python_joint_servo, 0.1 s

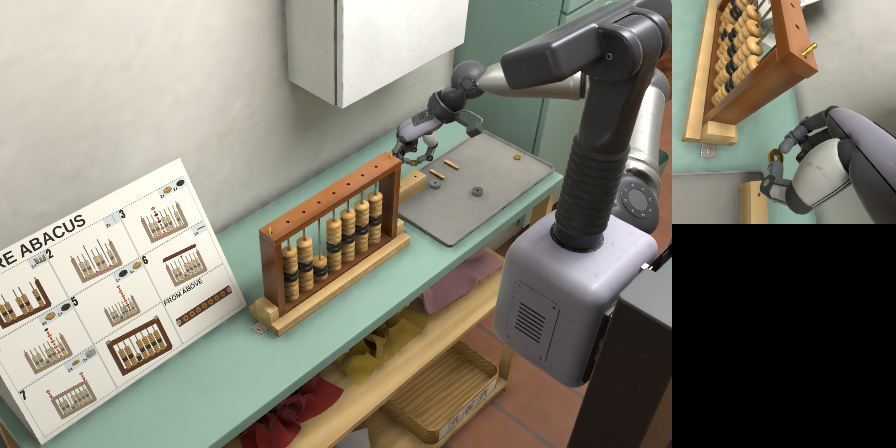R joints 122 69 54 103 -65 -47 -27, 501 -208 149, 0 0 -100, 64 77 0, 5, tips 15 26 90, 15 50 91, 5 38 54, -8 35 49. Torso joints 720. Base. Camera -277 762 1086, 54 -52 -66, -70 -71 0
arm.servo_j([2.130, 1.196, 0.935, 1.804, -1.130, -0.826, -0.465])
arm.gripper.move(0.005)
arm.move_thumb(0.015, 0.026, 0.090)
arm.move_index(0.015, 0.050, 0.091)
arm.move_middle(0.005, 0.038, 0.054)
arm.move_ring(-0.008, 0.035, 0.049)
torso.move(0.720)
base.move(0.000, 0.000, 0.000)

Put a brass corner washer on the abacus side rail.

arm.servo_j([2.236, 1.198, 0.900, 1.907, -1.326, -0.817, -0.071])
arm.gripper.move(0.000)
arm.move_thumb(0.015, 0.029, 0.088)
arm.move_index(0.016, 0.046, 0.089)
